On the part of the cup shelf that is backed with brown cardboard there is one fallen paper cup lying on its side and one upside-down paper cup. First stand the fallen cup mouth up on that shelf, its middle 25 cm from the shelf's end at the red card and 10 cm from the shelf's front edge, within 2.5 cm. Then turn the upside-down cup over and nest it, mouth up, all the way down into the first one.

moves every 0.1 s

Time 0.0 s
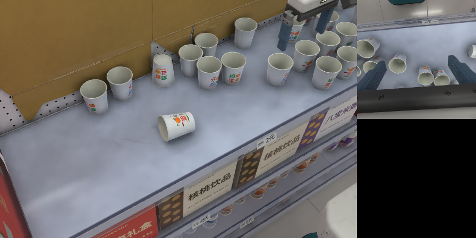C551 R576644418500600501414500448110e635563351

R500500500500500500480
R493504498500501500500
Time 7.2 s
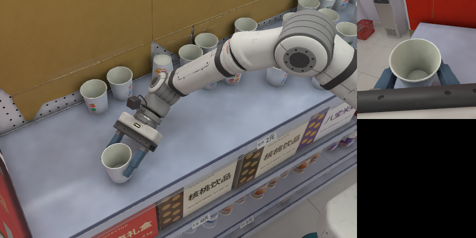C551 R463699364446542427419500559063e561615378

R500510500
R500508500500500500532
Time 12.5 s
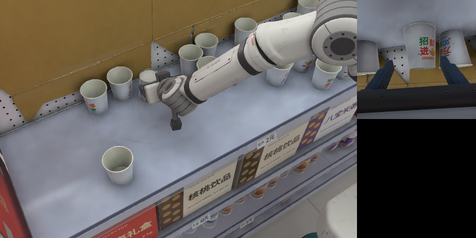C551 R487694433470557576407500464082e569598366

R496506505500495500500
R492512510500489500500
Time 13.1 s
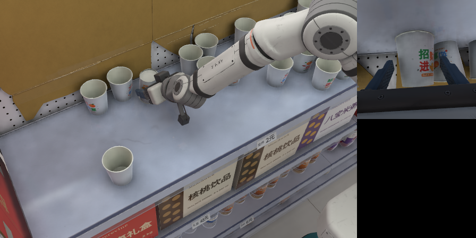C551 R482703439451557565420500440082e569602375

R493514509500494500500
R495509506500498500480
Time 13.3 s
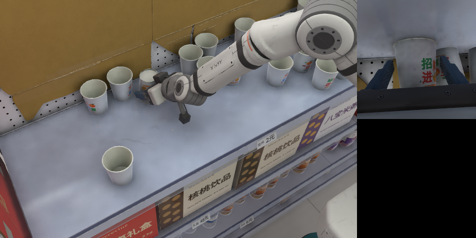C551 R480706441447558563423500436082e568604377

R497503503
hold
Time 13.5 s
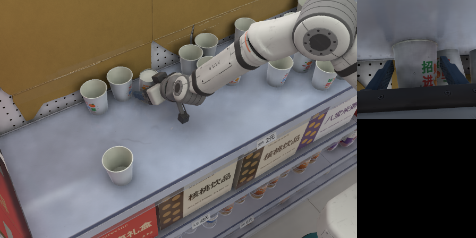C551 R479707442447558562424500435081e567606378

hold
hold
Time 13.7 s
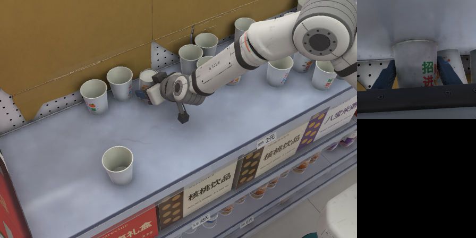C551 R479707442447558562424500435068e567606378

hold
hold
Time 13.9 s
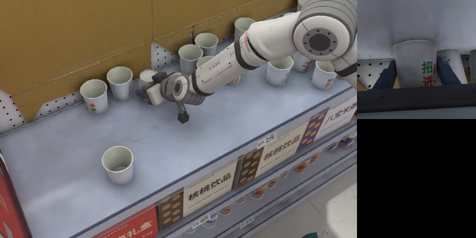C551 R479707442447558562424500435065e567606378

hold
R504495494
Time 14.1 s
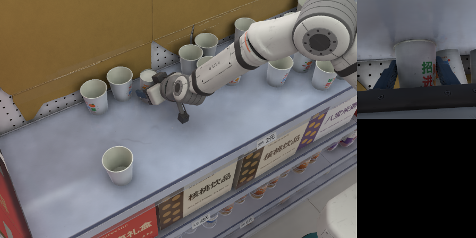C551 R479707442447558562424500435063e567606378

R509490486
R511485474498501500500
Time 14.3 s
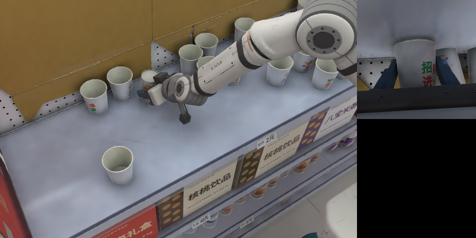C551 R481705439447558562424500435063e569603376

R510482466495502499500
R506488471491504497500
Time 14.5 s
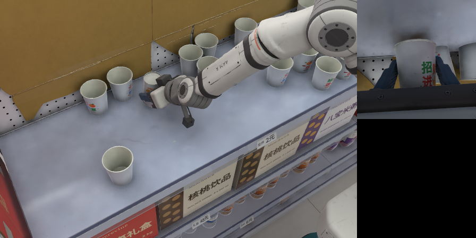C551 R483701432448560561423498436063e571598372

R503495481488505496500
R500499489487505497500
